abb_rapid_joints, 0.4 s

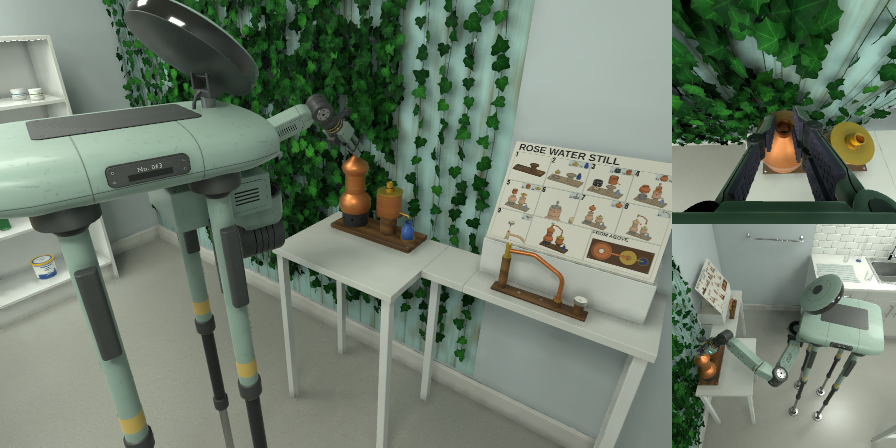R joints -87 98 66 103 100 72 -33, 771 306 306, 70 16 -69, 23 -97 0, 21. Torso joints 594. Base. Camera -147 -845 724, 53 73 -44, 81 -59 -2
MoveAbsJ [-87.1,98.0,65.6,103.4,100.5,72.3,-33.1], vmax, fine, tool0;
g_MoveTo 21.3;
Set_torso [593.9];
Set_base [0.0,0.0,0.0];

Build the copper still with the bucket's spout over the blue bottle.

MoveAbsJ [-87.1,98.1,65.6,103.4,100.5,72.3,-33.0], vmax, fine, tool0;
g_MoveTo 33.5;
Set_base [-0.2,0.0,0.0];
